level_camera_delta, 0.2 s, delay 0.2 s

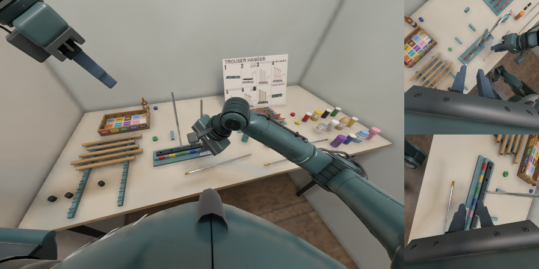R -17 370 301, -45 86 24, -63 -49 60, 26. L -206 122 286, 29 90 32, 73 0 -68, 24. Base. Head 3 46. Camera 1288, 0 72 70, 100 0 0

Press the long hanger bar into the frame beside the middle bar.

R495529491470517505500 L500500500 B500500500 E501500
